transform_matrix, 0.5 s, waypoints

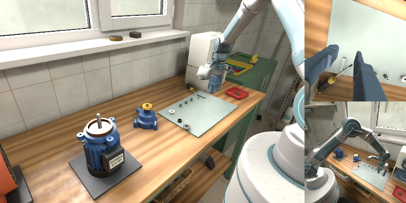R 611 -158 85, -1 3 -100, -39 92 4, 41. Base. Camera -127 487 539, 81 -31 -50, -35 -94 3
matrix: -0.921 -0.389 -0.013 0.611 -0.389 0.921 0.035 -0.158 -0.001 0.037 -0.999 0.085; gripper: 0.041
base: 0.000 0.000 0.000

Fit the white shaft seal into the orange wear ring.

matrix: -0.921 -0.390 -0.017 0.582 -0.391 0.920 0.043 0.039 -0.001 0.046 -0.999 0.088
